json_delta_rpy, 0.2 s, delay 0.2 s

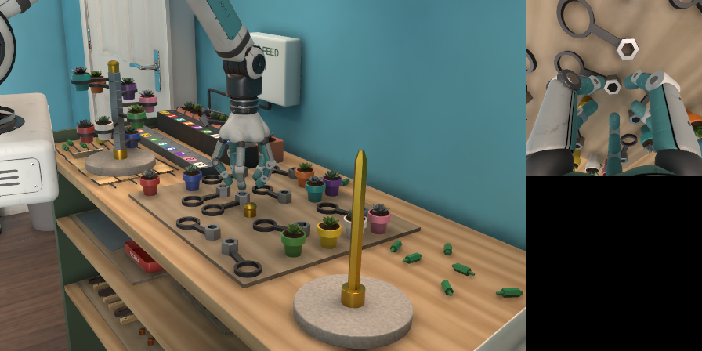R 553 331 66, 0 0 -100, 98 -18 0, 53, tips 0 -34 146, 33 -11 146, 20 28 146, -20 28 146, -33 -10 147. Camera 160 -844 504, 33 89 -33, 94 -35 0

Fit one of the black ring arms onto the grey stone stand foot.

{"arm": {"position": {"x": -0.4, "y": 0.5, "z": -9.2}}}
